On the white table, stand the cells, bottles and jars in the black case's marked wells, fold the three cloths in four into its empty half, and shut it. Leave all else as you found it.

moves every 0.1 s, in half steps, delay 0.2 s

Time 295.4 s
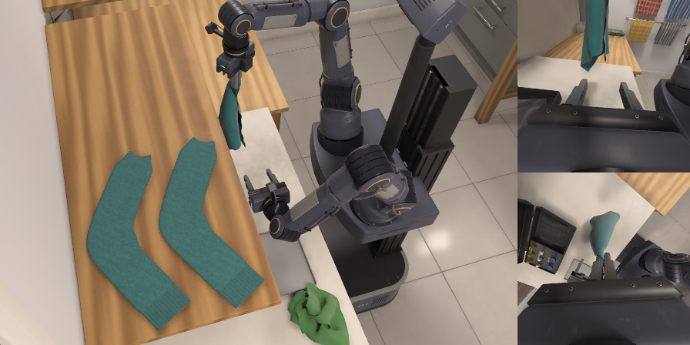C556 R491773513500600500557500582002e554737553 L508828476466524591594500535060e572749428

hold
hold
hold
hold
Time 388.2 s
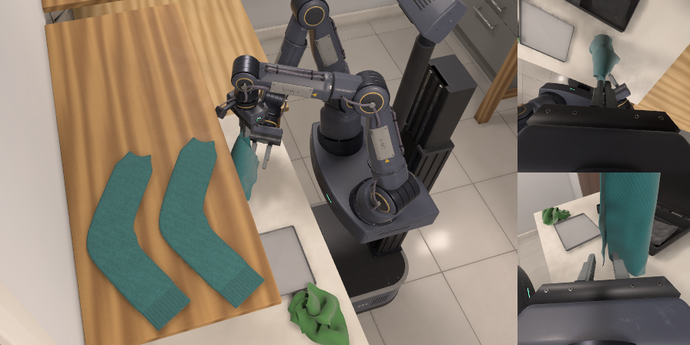C556 R508840491482544412402500520026e542741560 L499792485501600500438501578002e576744482

hold
hold
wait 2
R501498503502498501500 L504498499500502500500
R500496506504496499500 L505498497499508502500
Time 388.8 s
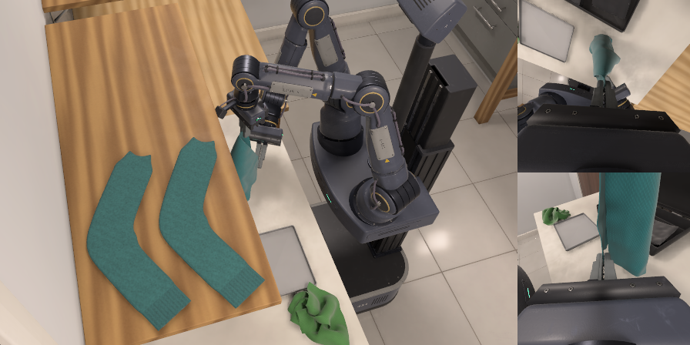C556 R508840491482544412402500520002e542741560 L499792485501600500438501578002e576744482

R500496513506494500500 L507498498499512502500
R501496515508494501500 L509498497499516502500
R500494519509492499500 L509498497499522502500
R499492523511490498500 L510496495499526502500
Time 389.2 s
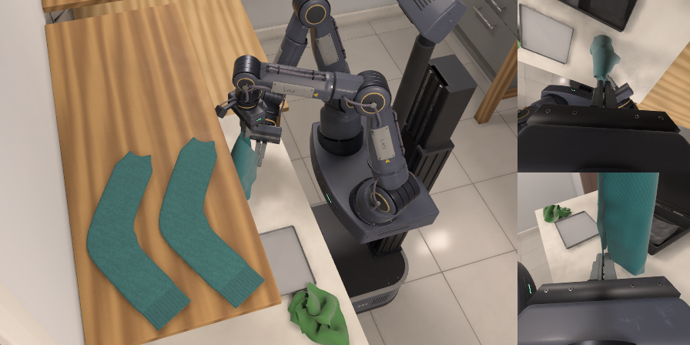C556 R508839493485547413401499517002e544741563 L499792485500600499443500582002e578743481

R495494528515488499500 L513496494499530502500
R496494530517486499500 L513498494499532502500
R498490531517486499500 L513498494499532502500
R497488528515488499500 L513498494499534502500
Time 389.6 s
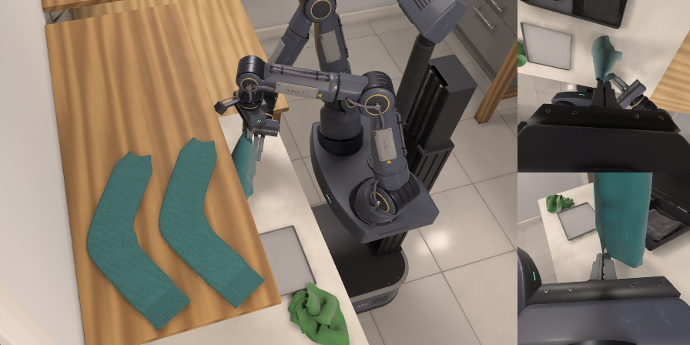C556 R507838498492555417400499509002e549739567 L501791484498600499462500592002e580741478

R497486528515488499500 L516498495499534502500
R497484528517488499500 L516498495500534500500e514494490
R498480531518490502500 L516498495500534500500
R498480531516490501500 L515500494500534500500
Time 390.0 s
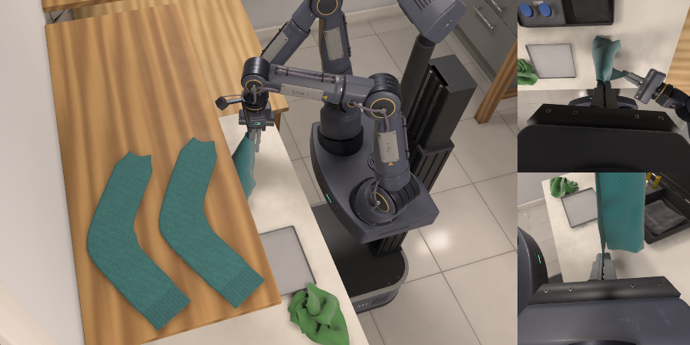C556 R506836505500564423400500499002e553738570 L504791483497600499486500599002e584739475

R496480530516490501500 L516500495500532500500
R497480528516490501500 L515500492500532500500
R496478530516490501500 L517500493500534500500
R496480530516490501500 L517498493500532500500
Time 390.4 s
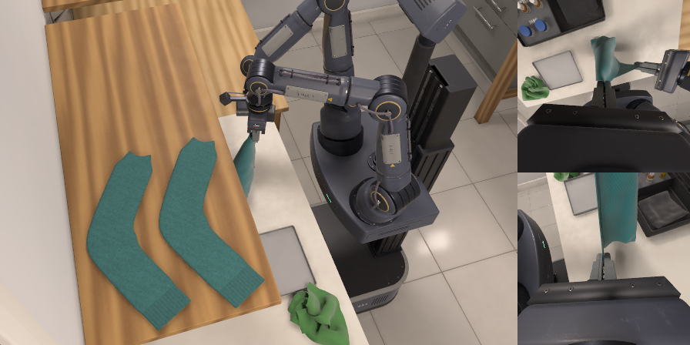C556 R505832512505574432400499492002e558738574 L506792482497600500511500599002e586738471

R497478528518490502500 L516498495500532500500
R500472525518490502500 L516500495500532500500
R501468522518492504500 L519502494500534500500
R501466522520492504500 L519502494500534500500
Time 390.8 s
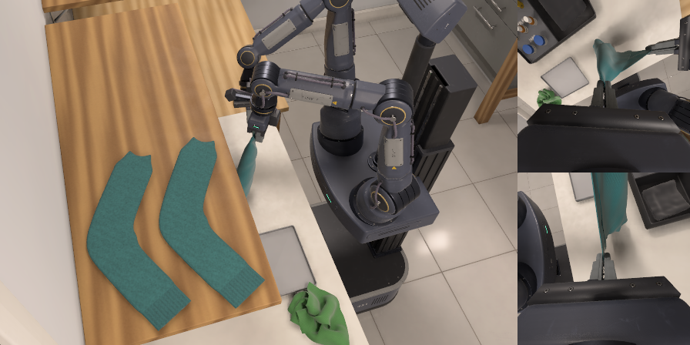C556 R503827518508582443401500485002e561738577 L510792480497600501535500594002e589737467

R502466520520492504500 L521500494500532500500
R502466520520492504500 L521500494500532500500
R502466520520492504500 L519502494500532500500
R501464522520492504500 L519502494500534500500
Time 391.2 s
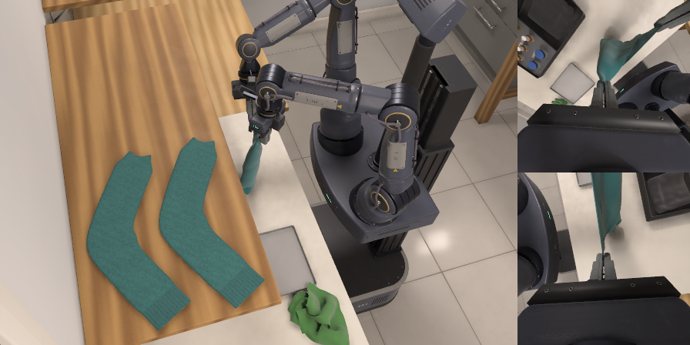C556 R503820523509589456402499479002e565739580 L513792479498600502557500582002e592736462

R504462518520492504500 L521502494500534500500e515498488
R505458516520492504500 L523502495500532500500
R508454513521494505500 L522502497500532500500
R509452510521496505500 L521502494500532500500
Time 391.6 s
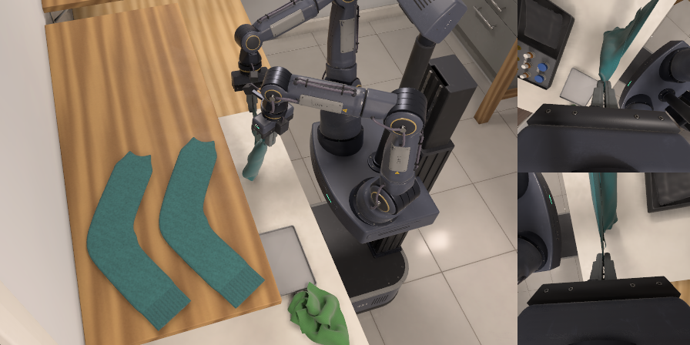C556 R504812527508595470404499473002e566739582 L517793478498600502576500565002e595735459

R509452510521496505500 L521504494500532500500
R508456509519496506500 L518504496500528500500
R506464506515496505500 L516502497500524500500
R507470504513496504500 L514502496500520500500
